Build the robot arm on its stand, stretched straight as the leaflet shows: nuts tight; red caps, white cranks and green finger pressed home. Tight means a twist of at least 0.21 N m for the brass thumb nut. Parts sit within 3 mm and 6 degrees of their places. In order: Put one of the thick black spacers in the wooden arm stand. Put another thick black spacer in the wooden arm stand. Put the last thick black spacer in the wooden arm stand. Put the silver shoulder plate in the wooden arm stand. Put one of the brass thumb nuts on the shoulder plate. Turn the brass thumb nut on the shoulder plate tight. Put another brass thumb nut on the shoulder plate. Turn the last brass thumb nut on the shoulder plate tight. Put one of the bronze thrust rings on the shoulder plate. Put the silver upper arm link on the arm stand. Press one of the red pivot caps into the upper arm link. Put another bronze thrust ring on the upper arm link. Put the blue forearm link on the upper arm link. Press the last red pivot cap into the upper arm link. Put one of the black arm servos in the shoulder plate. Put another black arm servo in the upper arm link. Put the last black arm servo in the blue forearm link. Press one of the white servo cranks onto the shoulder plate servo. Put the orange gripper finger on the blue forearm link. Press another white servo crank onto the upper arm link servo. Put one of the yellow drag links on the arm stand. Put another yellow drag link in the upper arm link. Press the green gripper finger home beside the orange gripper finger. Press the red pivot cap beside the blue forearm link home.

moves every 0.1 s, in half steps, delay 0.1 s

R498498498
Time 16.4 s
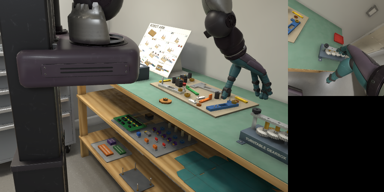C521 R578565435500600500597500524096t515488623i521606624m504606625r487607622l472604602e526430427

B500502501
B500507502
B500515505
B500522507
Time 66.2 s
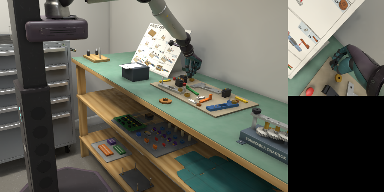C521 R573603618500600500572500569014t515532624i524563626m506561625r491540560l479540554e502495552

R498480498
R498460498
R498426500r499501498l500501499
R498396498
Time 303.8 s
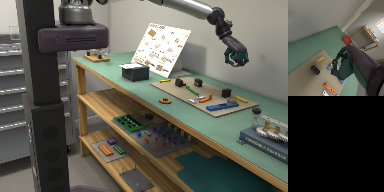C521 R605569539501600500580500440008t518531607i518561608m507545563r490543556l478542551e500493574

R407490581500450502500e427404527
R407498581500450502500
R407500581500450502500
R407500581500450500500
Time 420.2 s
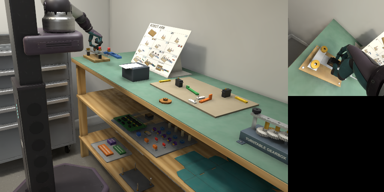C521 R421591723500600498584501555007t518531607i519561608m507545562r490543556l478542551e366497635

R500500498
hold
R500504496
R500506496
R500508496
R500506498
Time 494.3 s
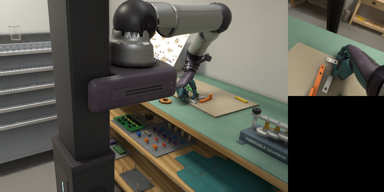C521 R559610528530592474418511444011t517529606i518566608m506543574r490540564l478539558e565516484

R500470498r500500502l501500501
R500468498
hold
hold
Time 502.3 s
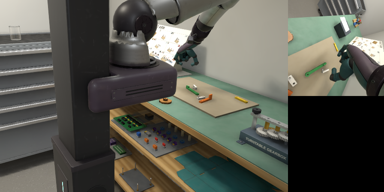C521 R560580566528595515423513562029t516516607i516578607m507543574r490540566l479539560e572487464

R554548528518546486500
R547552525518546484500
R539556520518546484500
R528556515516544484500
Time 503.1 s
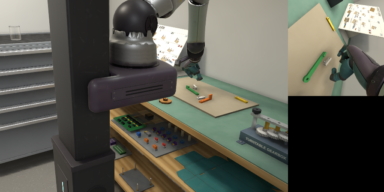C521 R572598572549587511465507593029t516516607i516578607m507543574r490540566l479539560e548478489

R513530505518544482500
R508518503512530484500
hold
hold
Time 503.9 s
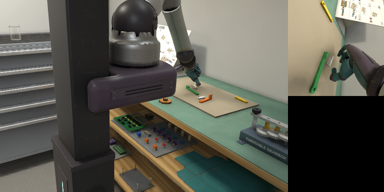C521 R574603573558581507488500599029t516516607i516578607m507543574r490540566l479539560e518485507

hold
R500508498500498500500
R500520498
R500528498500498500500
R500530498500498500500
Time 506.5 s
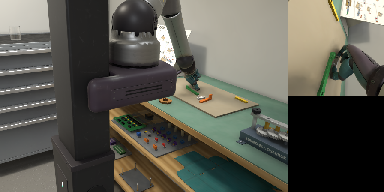C521 R574610573558581508486500599023t517520607i516574608m507544567r490541560l479541554e520490509

R500492498
R500484498
R500474498
R498468498500502502500
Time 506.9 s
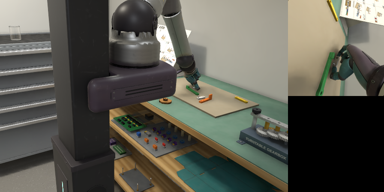C521 R574608573558581508486500599024t516520607i516574608m507544566r490541559l479541554e520489509

R498466498499512512500
R498466496499522522500
R494470499498530532500
R488476497498534536500
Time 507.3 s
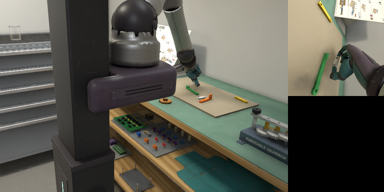C521 R574603573553585503494500600024t516520607i516574608m507544566r490541559l479541554e520485507

R478482499500536536500
R472486499502536536500
R462492500506536536500
R456496499506536538500
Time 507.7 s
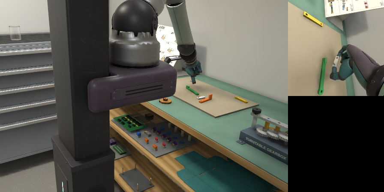C521 R570601573534594495513500599024t516520607i516574608m507544566r490541559l479541554e523480504

R449498498508536537500
R445498498510536537500
R443500499512536535500
R441504499514534535500
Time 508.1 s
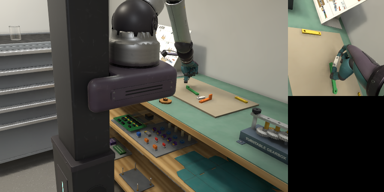C521 R561601573513599495533500594024t516520607i516574608m507544566r490541559l479541554e523478503

R443508497516534532500
R447510496518536532500
R453514497520536532500
R459518497520536532500
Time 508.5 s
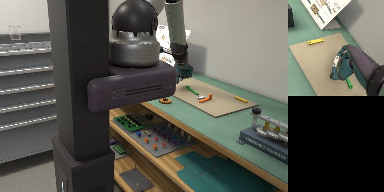C521 R551603574494600503551500586024t516520607i516574608m507544566r490541559l479541554e524477502

R467522496522536530500
R473522497524536529500
R481522496525536527500
R487520495527536527500
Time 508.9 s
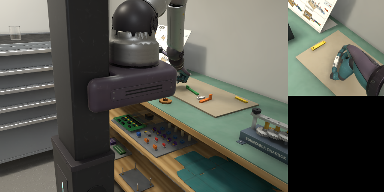C521 R545607574480596518568500574024t516520607i516574608m507544566r490541559l479541554e530480501

R493518495529536525500
R496514496529534523500
R498510496520524516500
R500506498
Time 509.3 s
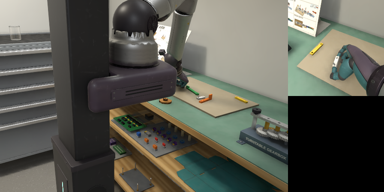C521 R544609575473589537581500559024t516520607i516574608m507544566r490541559l479541554e542486498

R500502498504504504500
hold
hold
hold
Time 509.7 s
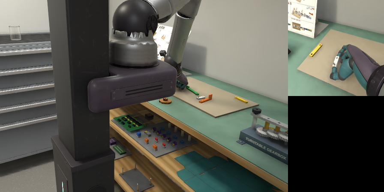C521 R544610575472587541583500556024t516520607i516574608m507544566r490541559l479541554e545488496

Rt500501500i500499500
Rt500499500i500499500
Rt500498500i500502500
Rt498496500i499504499
Ri500504500
Rt500498500m500500502r500500501l500500501
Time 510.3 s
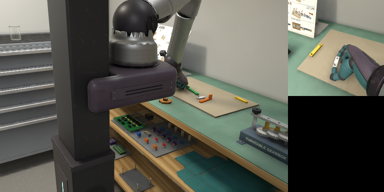C521 R544610575472587541583500556028t516517607i516576607m507544566r490541559l479541554e545488496

Rt501498500
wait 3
R500496498
R500492498500500498500
R500484498491500493500r500500501l500499501
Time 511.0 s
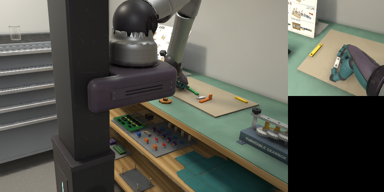C521 R544610575472587541583501556031t516515607i516578608m507544568r490541561l479541555e545488496

R498476496482500488500t499500500m500499503r500500502l500500502
R498468498472500481500t500501500m500499504l500500502
R498464496465500476500m500500504r500500502l500500502
R498460500467498476500m500500503r500500502
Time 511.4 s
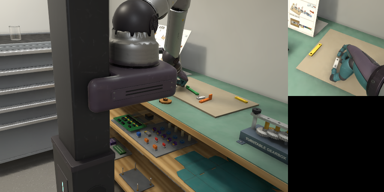C521 R544607574478593531583501556030t516516607i516578608m507543571r490541562l478541557e535483500

R498460502469494477500l500500501
R500464504473492479500r499500502l500500501
R498466504478486481500
R497468506482482482500
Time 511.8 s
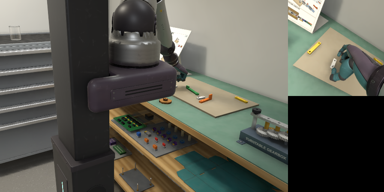C521 R545603573489599513581501559029t516516607i516578608m507543574r490541565l478540558e504478507

R498472504482480482500m500500501r500499501
R500480498482480482500l501499501e404542503
R498484498486484486500
R498490498491490491500
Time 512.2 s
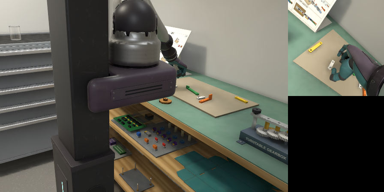C521 R545599574498600502574500567029t516516607i516578608m507543574r490540566l479540559e484484509

hold
hold
hold
hold
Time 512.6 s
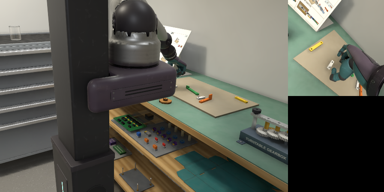C521 R545598574500600500572500569029t516516607i516578608m507543575r490540566l479539559e479486509

R502498496500490500500t501507499i501493500
R502500496500478500500t501513499i501488500
R504498496500468502500t501510500i501491500
R504494500500460502500t500501499i500500499m500500499r500500499
R502490502502454500500t500496500i500497500m499500500r500501500
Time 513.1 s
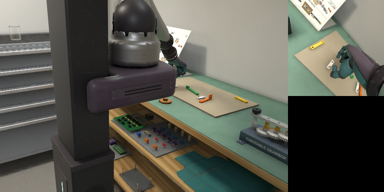C521 R545599573500600499565501576014t517526606i517568608m507543575r490540566l479539559e490480508

R502488504502452500500t500497500i500498500
R502488504502452500500t499498500i500495499m500500499r500500499l500500499
R502488504502452502500t500504500i500498500m501500500r500499500l500500501
R502492502502452502500t500505500
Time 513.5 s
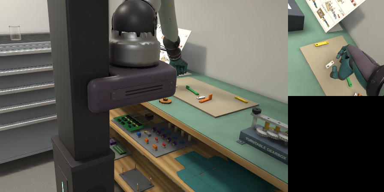C521 R546598574500600499544501590016t517523606i517566607m506543574r490541566l479539559e517473502

R504492502502452502500m500500501r500500501l500500501
R504494502502452502500t500500499i500499500r500501500
R504496502502454502500t501501499i501496499m500500498r500501498l500500498
R504496500500454500500t500499500i500499500m500501500r500500499l501500500
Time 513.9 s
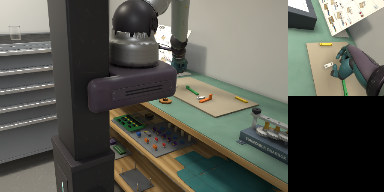C521 R546597575500600499518501598011t517528606i517565608m506543574r490540566l478539560e535474495

R504496500500454500500t500503500i500497499m500500499r500500499l501500499
R504498500500452500500t500501501i499502501m500500501r500500501l500500501
R504498500502452502500
R504498500500452502500
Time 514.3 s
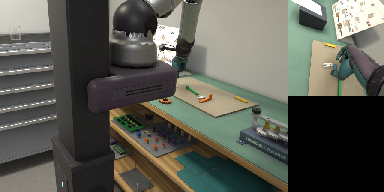C521 R547597575501600499492501600009t517529606i518563607m507543573r490540565l479539559e547478490

R504496500500454502500i500501500
R504498500500454500500
R504498500502454500500e527536493
R504498498502460500500
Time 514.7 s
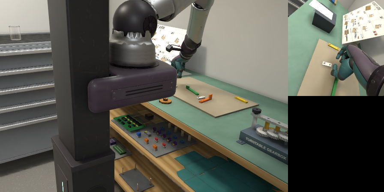C521 R547597576500600499466501594010t517529607i517565608m507543574r490540566l478539560e555484486

R502498498500468502500
R502498498500480502500
hold
hold
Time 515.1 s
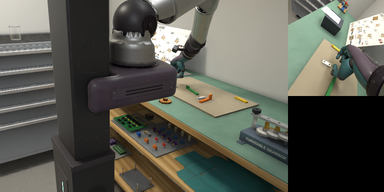C521 R548597576500600500448500586010t517529607i518565608m507543574r490540566l478539560e557489486

hold
hold
R500520498500498500500
R500540498
R500554498
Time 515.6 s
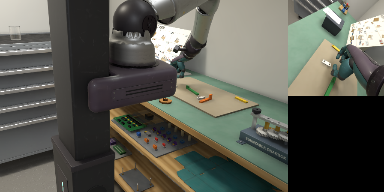C521 R548597576500600500447500585010t517529607i518565608m507543574r490540566l478539560e558490486

R500552498500498500500
R500546496
R500540496
R498528496
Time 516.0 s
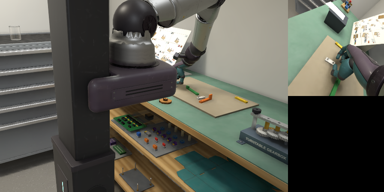C521 R548606576500600500446500584010t517529607i518565608m507543574r490540566l478539560e559497488

hold
R500504498
hold
hold
